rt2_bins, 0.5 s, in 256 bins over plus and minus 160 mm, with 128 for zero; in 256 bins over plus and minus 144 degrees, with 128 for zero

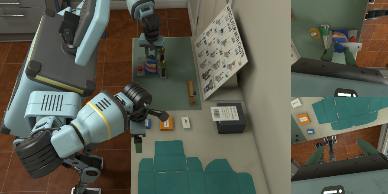R 375 -328 277, 0 0 -100, 0 -100 0, 110. L 440 242 105, 0 0 -100, -97 23 0, 33. Base. Camera 397 -911 1206, 0 63 -78, 100 -2 -1

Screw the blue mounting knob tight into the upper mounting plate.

0 128 128 128 128 128 128 0 128 128 125 128 128 137 255 128 128 128
